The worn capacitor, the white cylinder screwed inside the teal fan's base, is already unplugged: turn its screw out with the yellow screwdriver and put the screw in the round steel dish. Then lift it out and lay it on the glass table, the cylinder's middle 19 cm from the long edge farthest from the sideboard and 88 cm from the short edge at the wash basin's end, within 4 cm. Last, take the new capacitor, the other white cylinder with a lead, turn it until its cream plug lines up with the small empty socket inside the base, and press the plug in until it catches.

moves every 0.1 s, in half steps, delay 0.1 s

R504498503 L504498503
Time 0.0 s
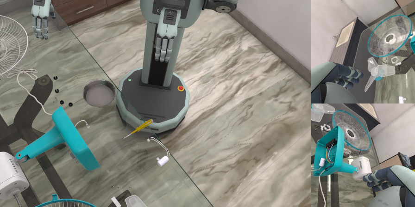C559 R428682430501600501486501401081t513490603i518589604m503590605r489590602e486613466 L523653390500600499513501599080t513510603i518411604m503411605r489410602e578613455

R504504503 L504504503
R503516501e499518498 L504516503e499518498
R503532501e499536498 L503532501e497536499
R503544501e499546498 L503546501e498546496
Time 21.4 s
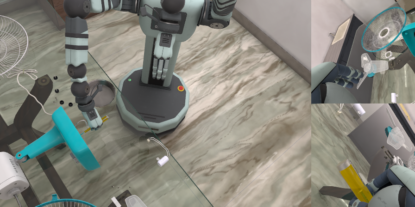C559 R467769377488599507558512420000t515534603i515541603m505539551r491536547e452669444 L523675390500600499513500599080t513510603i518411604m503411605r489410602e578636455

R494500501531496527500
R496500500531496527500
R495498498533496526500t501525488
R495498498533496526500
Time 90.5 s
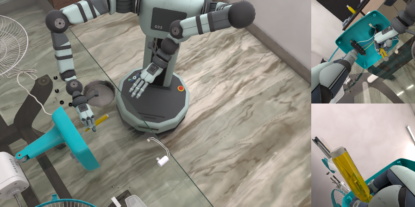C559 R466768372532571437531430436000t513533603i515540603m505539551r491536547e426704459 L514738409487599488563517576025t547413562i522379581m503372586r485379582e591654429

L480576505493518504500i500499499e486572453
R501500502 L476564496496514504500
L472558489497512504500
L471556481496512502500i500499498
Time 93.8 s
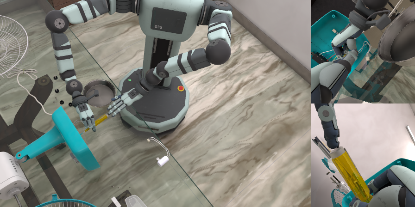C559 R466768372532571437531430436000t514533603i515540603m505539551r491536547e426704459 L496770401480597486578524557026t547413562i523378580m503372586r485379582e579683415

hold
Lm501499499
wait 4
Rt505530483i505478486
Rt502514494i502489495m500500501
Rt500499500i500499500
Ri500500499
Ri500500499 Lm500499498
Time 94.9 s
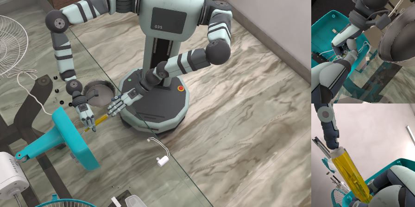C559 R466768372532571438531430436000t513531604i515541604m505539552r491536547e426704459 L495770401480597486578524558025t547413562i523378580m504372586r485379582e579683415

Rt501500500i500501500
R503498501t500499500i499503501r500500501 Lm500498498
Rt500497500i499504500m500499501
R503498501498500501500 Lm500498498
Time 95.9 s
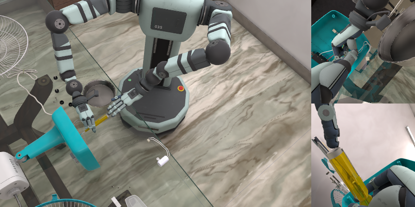C559 R466768372532571437531430436000t513529604i514546603m505538553r491536548e426704459 L495770401480597486578524557025t547413562i523378580m504372586r485379582e579683415

R510496506
R511496508m500501500
R512496510 Lm500497498
R514496511
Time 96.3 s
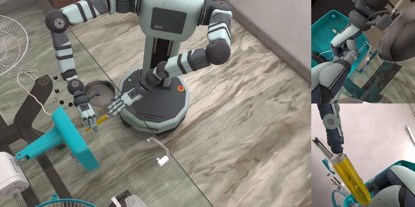C559 R468768373532571437531430436001t513529604i514546603m505539553r491536548e426704459 L495770401480597486578524558026t547413562i523378580m503371585r485379582e579683415

R514496511 Lm501498499
R512498512 Lm501498498
R511498508m500499500
R510498506
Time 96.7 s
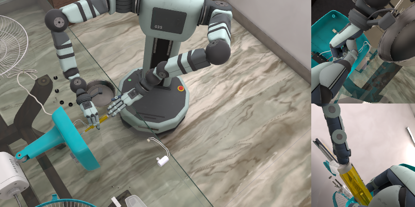C559 R470767375532571437531430436001t513529604i514546603m505539553r491536548e425703460 L496770401480597486578524558026t547413562i523378580m504371586r485379582e579683415

hold
L500498500
Rt499499501i499505502m500498504r500498504 Lm500498497
Rt499502501i499502502m500498509r500498508
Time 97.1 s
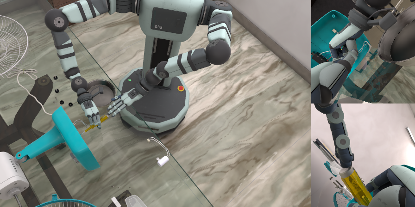C559 R471767375532571437531430436000t513529604i514546603m505538553r491536548e425703460 L496770401480597486578524558026t547413562i523378580m504371586r485379582e579683415

Rt500503501i500500502
Rt500501500i501496500m500500506 Lm501498497
Rt500499500i501494500 Lm501497495
Rt501511497i502490497 Lm500498497
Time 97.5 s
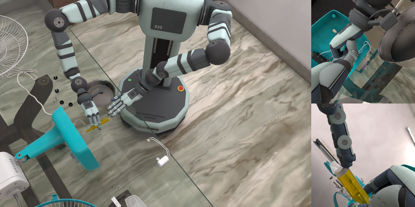C559 R471767375532571437531430436000t513529605i514547606m505536562r491534555e425703460 L495770401480597486578524558025t547413562i523378580m504372587r485379582e579683415

Rt503526490i504479490m500500498r500500498 Lm500499498
Rt505537480i506470480m500500497
Rt504535479i506471480r500500497
Ri506473482m500500497
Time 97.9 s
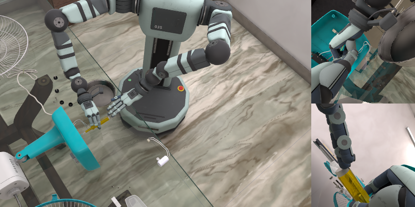C559 R471767375532571437531430436000t513533604i514542604m505537561r491534554e425703460 L495770401480597486578524557025t547413562i523378580m504373588r485379582e579683415

Rt504531482r500500498
Rm500500497r500500498 Lm500498498
Lm500498497
Rm500500497r500500498
hold
Rm500500498r500501498 Lm500498496
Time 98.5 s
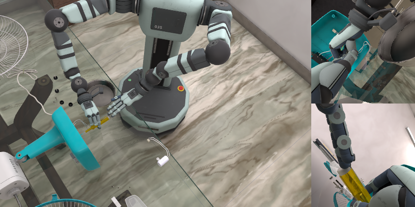C559 R471767375532571437531430436000t513534603i515542603m505537556r491534551e425703460 L495770401480597486578524557025t547413562i523378580m504372588r485379582e579683415

Lm500500499
hold
Rt505531482m500501499r500501498 L513496509
L529492522m499497496
L542488526
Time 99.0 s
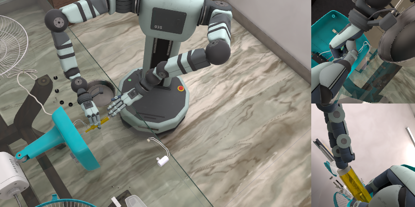C559 R471767375532571437531430436000t513534603i515542603m505537554r491535548e425703460 L496769401480597486578524557024t547413562i523378580m504375590r485379582e579683415

L549486527498498501500
L563480522498496501500m500497496
L577476520498494501500
L589470521497492504500
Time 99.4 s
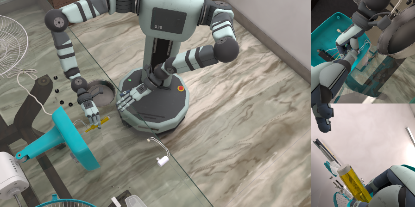C559 R471767375532571437531430436000t513534603i515542603m505538553r491536547e425703460 L506767406480597485577525558024t547413562i523378580m503374589r485379582e587678415

R502498504500500500500 L597468521497490504500e589478512
L599468520497490504500e598482518
L601468519496490502500e605490526
L594470518496490502500e612500532
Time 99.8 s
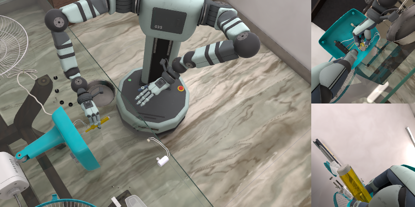C559 R471767375532571437531430436000t513534603i515542603m505538553r491536547e425703460 L526760410479596482572528563024t547413562i523378580m503374589r485379582e605673418

L562480512e580508525
L525492505500498500500
R500498500
hold
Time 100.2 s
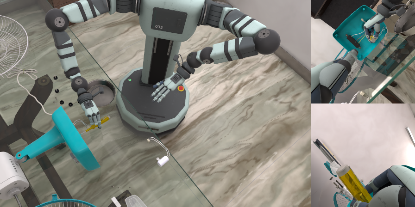C559 R471767376532571437531430436000t513535603i515542603m505538553r491536547e425703460 L539756413479595479569530566025t547413562i523378580m503374589r485379582e622673423

hold
R504498503
R504498504
R504498503506500499500t507531482i506474484m500500499
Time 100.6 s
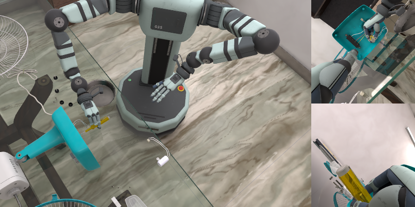C559 R471767375532571437531430436000t513535603i515542603m505538553r491536547e425703460 L539756413479596479569529566025t547413562i523378580m503373589r485379582e621673423

R503496501513500498500
hold
R502498504504500500500
hold
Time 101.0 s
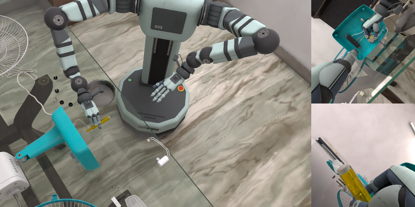C559 R471767376532574441531433432000t514534603i514542604m505538552r491536547e425701460 L539756413479596479569529566025t547413562i523378580m503373589r485379582e621673423

Lm501500500
R501498502t505530482i506475484
R502496499497500504500t505529484i505476486 Lm500500499
R502496499496498506500t505527485i505477487
R503496501t505526486i505478487 Lm500500499
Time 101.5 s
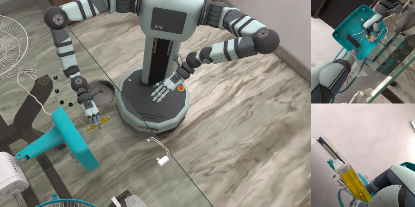C559 R471767376532574441531433432000t514535603i514543604m505538552r491536547e425700460 L539756413479596479569529566024t547413562i523378580m504375590r485379582e621673423

R501496502498500501500t504526487 Lm500496495
Ri505478488
Rt504525487i505479489
Ri504479489
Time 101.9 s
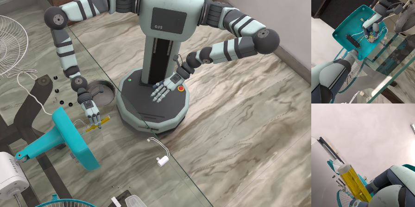C559 R471767375531574440533433433000t514535603i514543604m505538552r491536547e425700460 L539756413479596479569529566024t547413562i523378580m504375590r485379582e621673423

hold
Lm500497496
R503498501
hold
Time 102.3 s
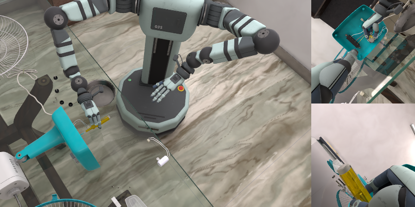C559 R471767375531574440533433433000t514535603i515543604m505538552r491536547e425700460 L539756413479596479569529566024t547413562i523378580m504374589r485379582e621673423

R503498501
R502500499
hold
R500498500
hold
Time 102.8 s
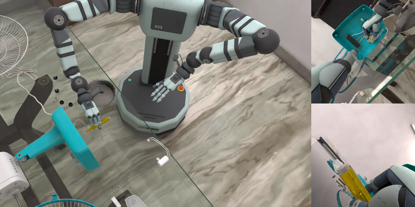C559 R471767375531574440533433433000t514535603i515543604m505538552r491536547e425701460 L539756413479596479569529566024t547413562i523378580m504374589r485379582e621673423

R500498500
R501498502
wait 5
Rt504528485i505475486
R497498499t504528484i505475485
R497498499504498504500
R497500499518498513500
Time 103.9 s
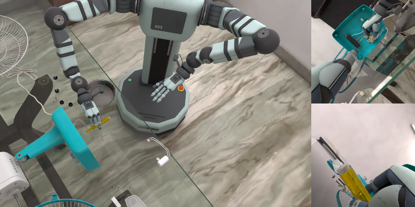C559 R471767375531574440533433433000t514535603i514543604m505538552r491536547e425700460 L539756413479596479569530566024t547413562i523378580m504374589r485379582e621673423

R497500499529498522500
R497498499532496524500
R496498500532496524500
R496498500532496524500
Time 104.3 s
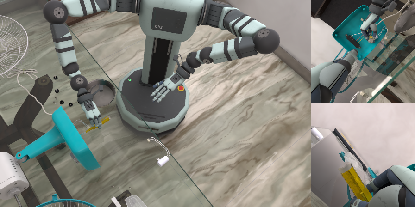C559 R471767375522586455542450425000t515536602i514543604m505538552r491536547e427691459 L539756413479596479569530566024t547413562i523378580m504374589r485379582e621673423

R497498499532496524500
R500498500534496523500
R498496501532498524500
R498496501532498524500
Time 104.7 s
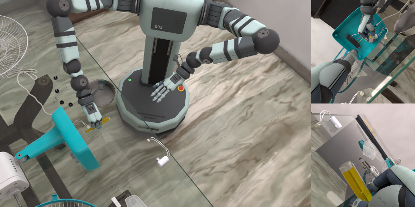C559 R470768376507597477551476417000t515536602i514543604m505538552r491536547e434679454 L539756413479596479569529566025t547413562i523378580m504374589r485379582e621673423

R498498501532496524500
R497500499532496524500
R497500499532496524500
R498500501533496526500 Lm500500499
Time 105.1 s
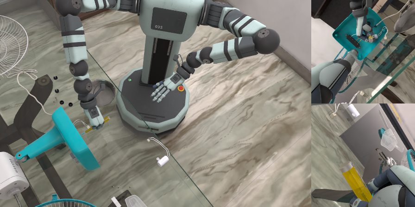C559 R469768377491600500555505417000t515536602i514543604m505538552r491536547e445671447 L539756413479596479569530566025t547413562i523378580m504373589r485379582e621673423

R498500501533496526500t502527485i505474484
R498500501534496523500i506474484 Lm500500499
R498500501534496523500 Lm500496495
R496502502532496524500t502526486
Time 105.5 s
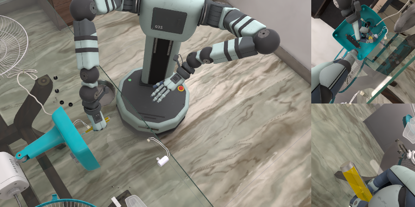C559 R468768377473594522554534423000t515536602i514543604m505538552r491536547e459669439 L539756413479596479569530566023t547413562i523378580m504376591r485379582e621673423

R496502502532496524500
R496502502532496524500
R496502500532498524500
R496502502532496524500
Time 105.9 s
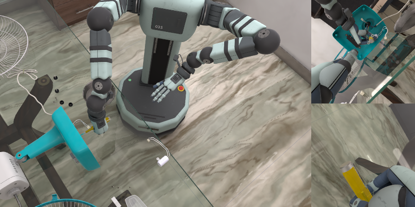C559 R467768378457580542548559436000t515536603i514543604m505538552r491536547e474674432 L539756413479596479569530566024t547413562i523378580m504374589r485379582e621673423

R496502502532496524500
R495502503532496524500
R495502503532496524500
R495502503532496524500
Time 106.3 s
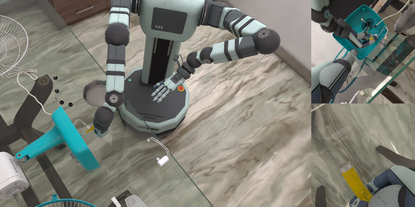C559 R466767379444560557537580453000t515536603i514543604m505538552r491536547e489687427 L539756413479596479569530566024t547413562i523378580m504374589r485379582e621673423

R495502503528496520500
R496500504514496511500
hold
hold
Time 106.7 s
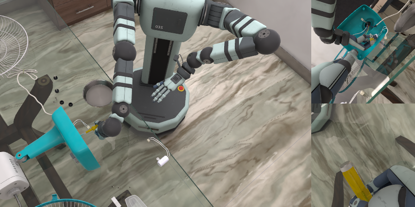C559 R466767378435541564527591469000t516536603i514543604m505538552r491536547e494705426 L539756412479596479569530566024t547413562i523378580m504374589r485379582e621673423

hold
Rt501527485
R496500506
R496500506496502496500
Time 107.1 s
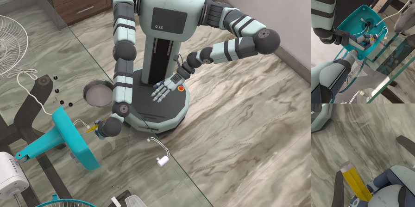C559 R466766378435541564527591469000t515536603i514543604m505538552r491536547e494705426 L539756413479596479569530566025t547413562i523378580m504374589r485379582e621673423

R496500504482504487500
R496498504472504480500
R497496504469504478500
R496498502468504476500
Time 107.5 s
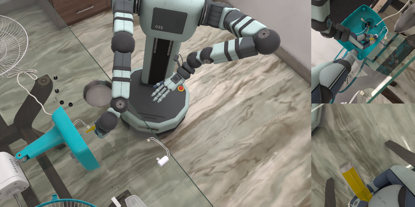C559 R467767379441556559535583456000t515536603i514543604m505538552r491536547e492693426 L539756413479596479569530566025t547413562i523378580m504373589r485379582e621673423

R496498502468504476500t501526486i506473483 Lm500500499
R498498501467504474500
R498498501467504474500 Lm500500499
R498498501468504476500 Lm500496495
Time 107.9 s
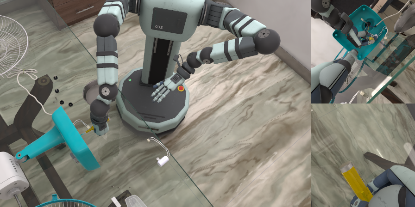C559 R467768378455577545546563438000t514536603i514543604m505538552r491536547e478677430 L539756413479596479569530566024t547413562i523378580m504375591r485379582e621673423

R498498501468504476500
R498498501468504476500
R496498502467504474500
R496498502467504474500
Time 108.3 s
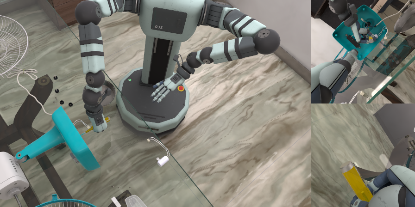C559 R468768378468590529552542426000t514536603i514543604m505538552r491536547e462670437 L539756413479596479569530566024t547413562i523378580m504374589r485379582e621673423

R496498502466504477500
R498500501466504477500
R498500501467504474500
R498500501467504474500
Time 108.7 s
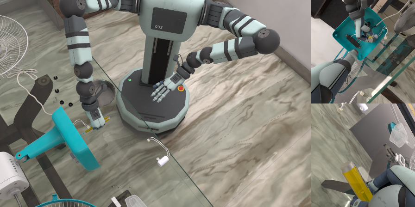C559 R469768377487599504555511417000t514536603i514543604m505538552r491536547e447671446 L539756413479596479569530566024t547413562i523378580m504374589r485379582e621673423

R499500503468504476500
R499500503468504476500
R499500503468504476500
R499500503468504476500
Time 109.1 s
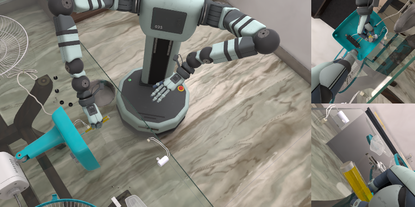C559 R469768376504598481552482417000t514536603i514542604m505538552r491536547e435677454 L539756413479596479569530566024t547413562i523378580m504374589r485379582e621673423

R499500503468504476500
R499500503468504476500
R501500502468504476500
R501500502468504476500
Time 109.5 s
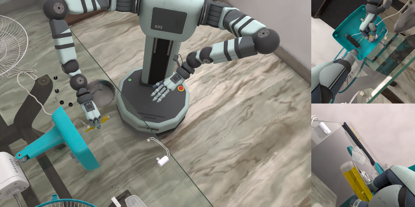C559 R470768376519589459544454422000t514535603i514542604m505538551r491536547e427688459 L539756413479596479569530566024t547413562i523378580m504374589r485379582e621673423

R502500504466502477500
R502500504472502480500
hold
R503496501
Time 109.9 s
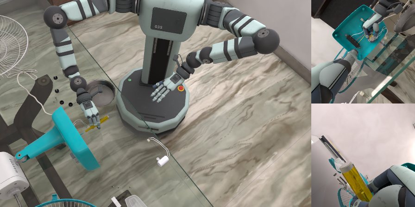C559 R470767375531575441533434433000t513535603i514542604m505538551r491536547e424700461 L539756413479596479569529566025t547413562i523378580m504374589r485379582e621673423

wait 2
R500498500t503528484 Lm500500499
R499498498
R496500497504500504500i506473482 Lm500500499
R496500497518498513500 Lm500496495
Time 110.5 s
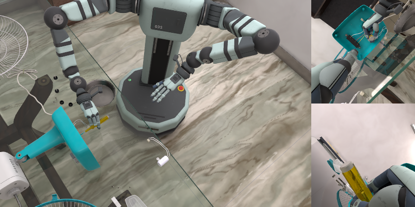C559 R470767375531574441533433433000t514536603i514542604m505538551r491536547e425701461 L539756413479596479569530566024t547413562i523378580m504375591r485379582e621673423

R497500499528496520500
R497500499531496522500
R497500499532496524500
R497500499535496525500
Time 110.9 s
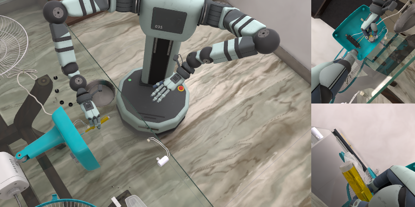C559 R470768375523586454542449425000t514535603i514542604m505538551r491536547e426692460 L539756413479596479569530566024t547413562i523378580m504374589r485379582e621673423

R496500500535498525500
R496500500532498524500
R496498500532496524500
R496498500535496525500
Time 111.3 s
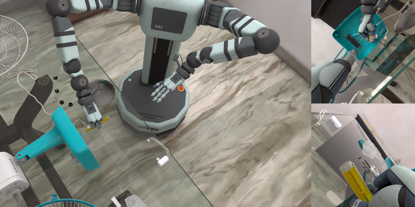C559 R470768376507597476551476417000t514535603i514542604m505538551r491536547e432680455 L539756413479596479569530566024t547413562i523378580m504374589r485379582e621673423

R496500500535498525500
R497500499534498523500
R496500500532496524500
R496500500533496526500
